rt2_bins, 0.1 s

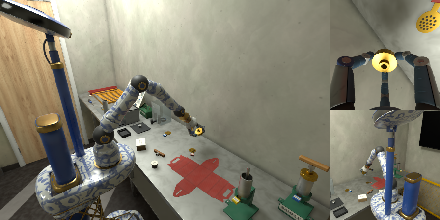R 684 -112 138, 64 -12 -76, -24 91 -34, 53, tips 0 -36 146, 29 17 146, -30 17 146. Base. Camera -138 -869 789, 53 75 -40, 81 -58 -2

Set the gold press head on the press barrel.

0 128 128 128 128 128 128 186 128 128 128 128 128 128 128 128 128 128 108 128
